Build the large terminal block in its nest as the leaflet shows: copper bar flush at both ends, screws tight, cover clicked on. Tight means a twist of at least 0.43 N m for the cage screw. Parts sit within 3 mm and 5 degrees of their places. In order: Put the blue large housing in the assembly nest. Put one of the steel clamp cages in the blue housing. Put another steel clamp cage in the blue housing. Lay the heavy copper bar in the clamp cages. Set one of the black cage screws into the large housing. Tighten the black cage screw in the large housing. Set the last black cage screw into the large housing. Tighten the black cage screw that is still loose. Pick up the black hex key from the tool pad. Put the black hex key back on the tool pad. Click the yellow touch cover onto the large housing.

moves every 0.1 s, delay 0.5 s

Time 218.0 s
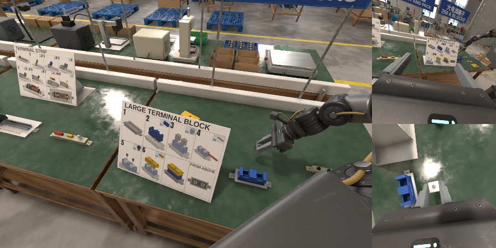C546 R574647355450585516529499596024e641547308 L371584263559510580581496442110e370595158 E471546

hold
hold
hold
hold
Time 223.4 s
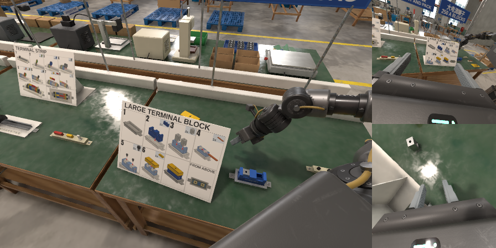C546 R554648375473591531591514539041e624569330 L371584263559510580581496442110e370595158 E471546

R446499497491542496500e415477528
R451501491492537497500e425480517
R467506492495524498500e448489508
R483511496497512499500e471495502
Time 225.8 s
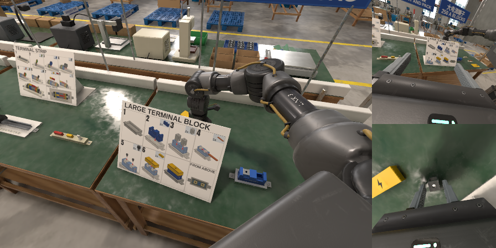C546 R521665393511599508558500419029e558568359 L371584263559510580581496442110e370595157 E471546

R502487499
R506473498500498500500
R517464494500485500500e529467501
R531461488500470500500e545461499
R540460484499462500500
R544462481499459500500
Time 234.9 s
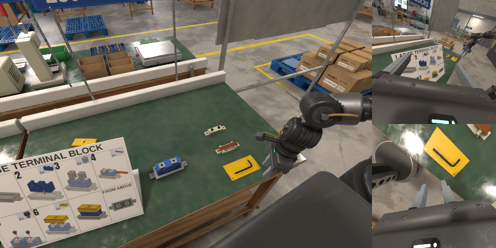C546 R575647333486599503526501597034e639556312 L371584263559510580581496441110e369595159 E471546

hold
R500500500
hold
hold
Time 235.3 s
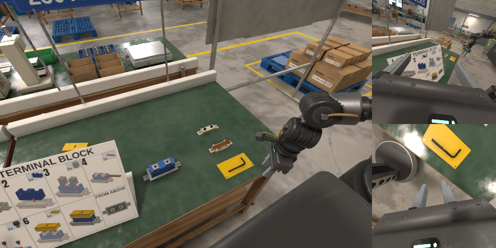C546 R575647333486599503525501597034e638556313 L371584263559510580581496441110e370595157 E471546

R496501511500496503496
R492503524500491506500
R488506538499486509500
R485508548498483512500
R483508554499481514500
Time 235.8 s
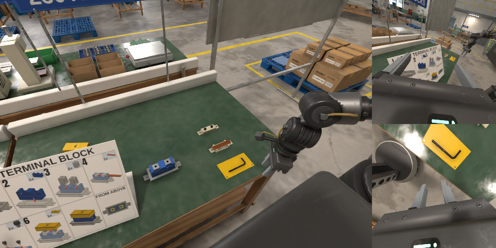C546 R575647333486599503525501597034e638556313 L371584262559510580581496442110e370595157 E471546

R482507555499480515500
R482507553499480515500
R483507553500480514500e459503541
R485508550500481513500e452505542
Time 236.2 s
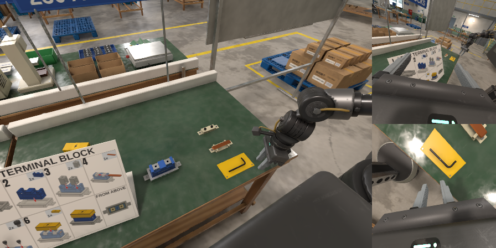C546 R571649346476597498509504600030e634556320 L371584263559510580581496442110e370595158 E471546

R486508546500482513500e447511539
R491512529500489508500
R496514515500495503500
R500510505
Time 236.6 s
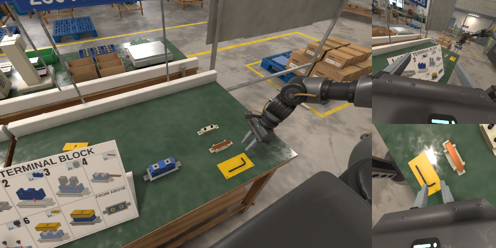C546 R563652369457589486478505597030e620558335 L371584262559510580581496442110e370595157 E471546

hold
hold
hold
hold
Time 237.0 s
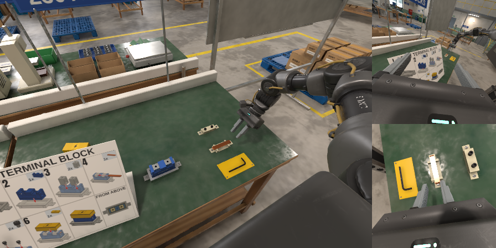C546 R559657385449582475457500590030e602563347 L371585262559510580581496442110e371595157 E471546

R495510497500501500500
R491521494
R489523493
R490519494
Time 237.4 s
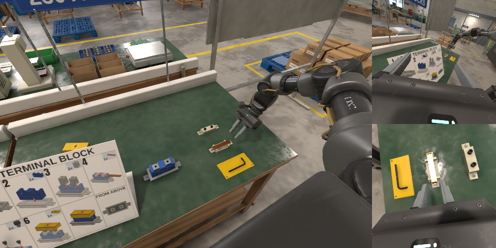C546 R558659386449582475456500590030e601564348 L371584263559510580581496442110e370595157 E471546

R492512496
R496506498501500500477
hold
hold
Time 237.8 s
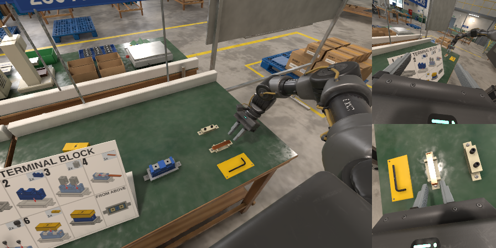C546 R556664384448582475457500590030e600568348 L371584263559510580581496442110e370595157 E471546

hold
hold
hold
R496486498
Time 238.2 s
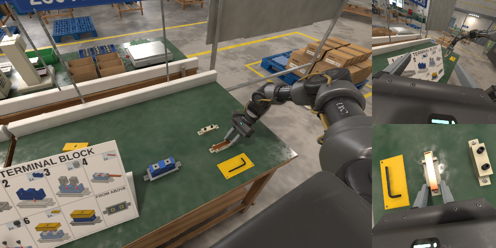C546 R553669383449582476457500590021e599570348 L371584262559510580581496442110e370595157 E471546

R489475495
R471476486
R452484476
R442489472
R441492472499500501500
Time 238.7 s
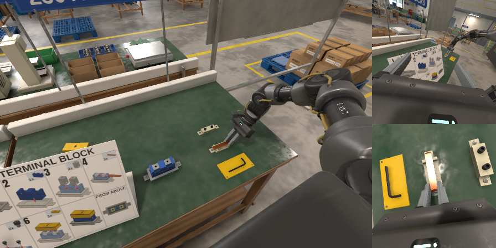C546 R553669383449582476457500590016e600568348 L371584262559510580581496442110e370595157 E471546

R443493472
R449495474
R463501482
R479509490
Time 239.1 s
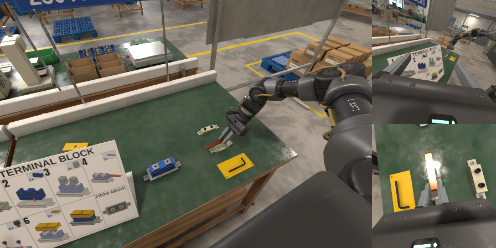C546 R538660376449583476457500590016e602565348 L371584263559510580581496442110e370595157 E471546

R492508496
hold
hold
hold
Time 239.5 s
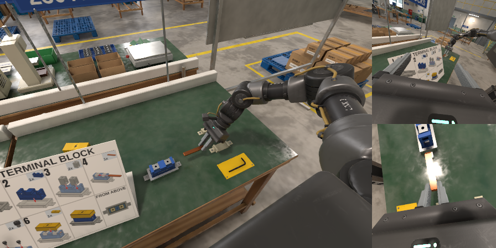C546 R514658364448582475457500590016e594568351 L371584262559510580581496442110e370595157 E471546

hold
hold
R500500500
hold
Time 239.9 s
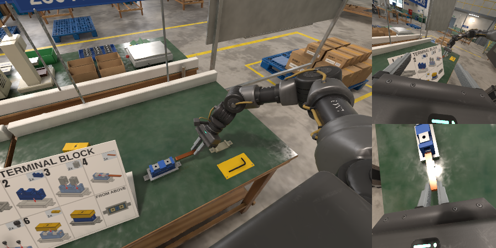C546 R511660363448582475457500590016e593569351 L371584262559510580581496442110e370595157 E471546

hold
R498500499500499500500
R497500499501498500500
R496499499
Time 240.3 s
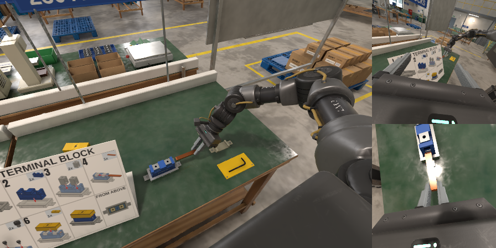C546 R511660363448582475457500590016e593569351 L371584262559510580581496442110e370595157 E471546

R496499499
R496500498
R496500498
R496500498
R496499498
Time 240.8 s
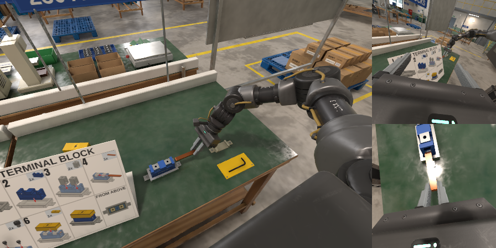C546 R510660362449582475455499589016e592570351 L371584262559510580581496442110e370595157 E471546

R496499498
R496500498
R496500497
R495500497
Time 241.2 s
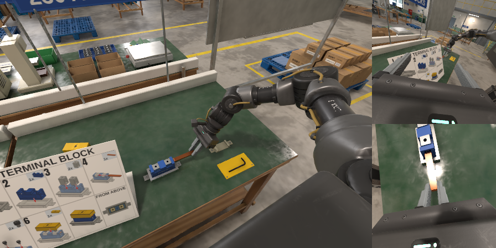C546 R508660362449582475455499589016e591570352 L371584262559510580581496442110e370595157 E471546

R495499498
R496499498
hold
R499500499
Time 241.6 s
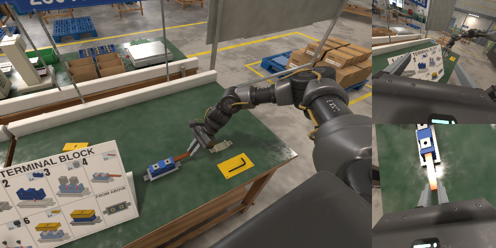C546 R506660361449582475455499589016e590570352 L371584262559510580581496442110e370595157 E471546

hold
hold
R494499497
R487499494
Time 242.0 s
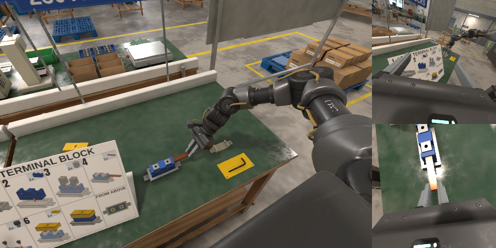C546 R505660360449582475455499590016e589571353 L371584262559510580581496442110e370595157 E471546

R484500492
R483500492
R483499492
R484499492
R485499492e488499504
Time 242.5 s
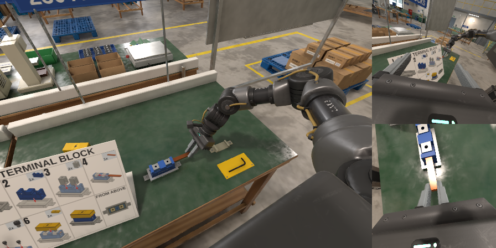C546 R503660359449582475455499589016e587571353 L371584262559510580581496442110e370595157 E471546

R488500493499500500500
R493500496
hold
hold
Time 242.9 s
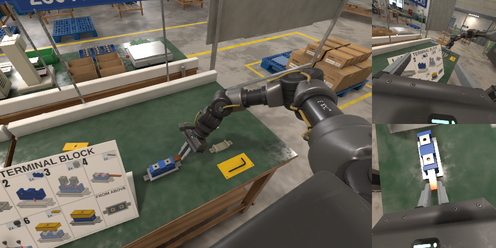C546 R496660356449582475455499590016e583573354 L371584262559510580581496442110e370595157 E471546

hold
hold
R500499500500500500510
hold
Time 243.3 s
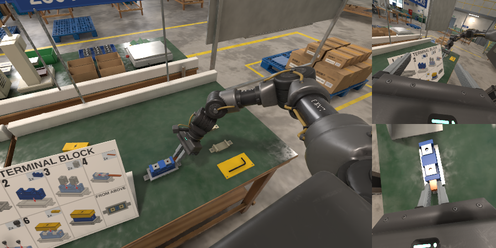C546 R491660353449582475455500589016e580572355 L371584262559510580581496442110e371595157 E471546

hold
hold
R501501501
R507502504
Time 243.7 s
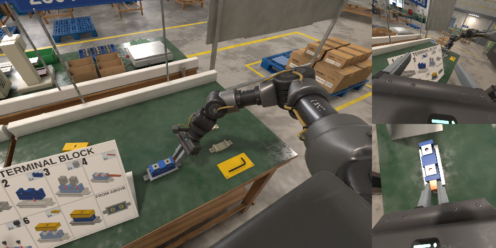C546 R491660353449582475455500589016e579572355 L371584262559510580581496442110e370595157 E471546

R513502506
R515502507
R513502506
R507502503
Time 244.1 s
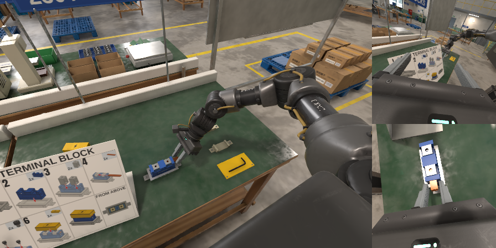C546 R491660354449582475455500589026e579572355 L371584262559510580581496442110e370595157 E471546

R502501501
hold
R500499500500500500481
hold
